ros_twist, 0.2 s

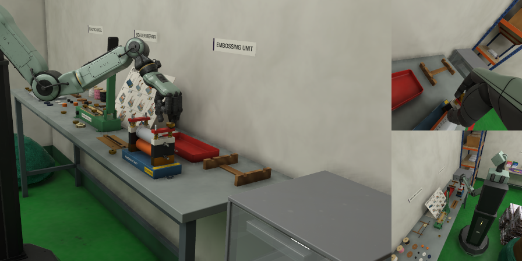R 512 517 183, 0 0 -100, 94 35 0, 20, tips 19 27 149, 20 81 149, 8 52 89, -13 49 79. Base. Camera 1737 -222 534, -79 55 -26, 57 82 3

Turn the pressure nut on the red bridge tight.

twist: {linear: {x: 0.095, y: -0.014, z: -0.002}, angular: {x: 0.00, y: 0.00, z: 0.00}}
gripper: {position: 0.022}
thumb: {thumb_x: 0.000, thumb_y: 0.000, thumb_z: 0.000}
index: {index_x: 0.000, index_y: 0.009, index_z: -0.001}
middle: {middle_x: 0.000, middle_y: 0.000, middle_z: 0.000}
ring: {ring_x: 0.000, ring_y: 0.000, ring_z: 0.000}
cmd_vel: {linear: {x: 0.000, y: 0.000}, angular: {z: 0.00}}
